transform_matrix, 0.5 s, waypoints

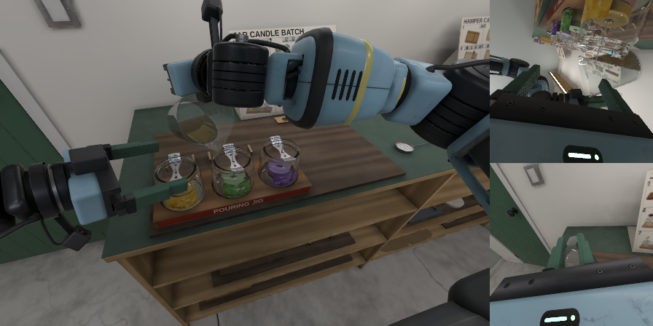R 662 -22 260, 91 33 -23, 34 -94 0, 22. L 488 38 173, 36 -90 -25, 93 37 0, 108. Base. Head -16 42. Camera 211 -23 405, 71 -20 -68, -28 -96 0
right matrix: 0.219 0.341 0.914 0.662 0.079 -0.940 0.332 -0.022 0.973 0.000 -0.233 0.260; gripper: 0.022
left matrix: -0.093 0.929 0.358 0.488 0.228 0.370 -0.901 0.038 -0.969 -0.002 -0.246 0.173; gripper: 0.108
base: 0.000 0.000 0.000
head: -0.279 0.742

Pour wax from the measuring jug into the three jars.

right matrix: 0.169 0.342 0.924 0.655 0.061 -0.940 0.337 -0.025 0.984 -0.001 -0.180 0.264; gripper: 0.000
left matrix: -0.093 0.929 0.358 0.487 0.228 0.370 -0.901 0.038 -0.969 -0.002 -0.246 0.173
head: -0.276 0.740
